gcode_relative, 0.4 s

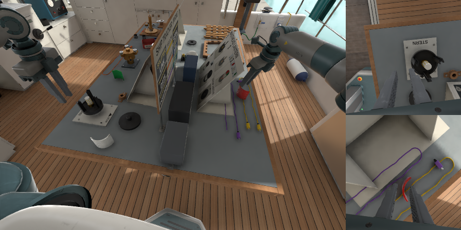R 841 -144 100, 15 18 -97, 75 -66 -1, 29. L 406 557 188, 0 0 -100, 99 17 0, 29. Base. Camera 127 23 579, 62 20 -76, 31 -95 0

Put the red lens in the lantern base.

T1 G91 G1 X0.8 Y-0.2 Z-10.1
T2 G91 G1 X-0.2 Y0.4 Z-0.1
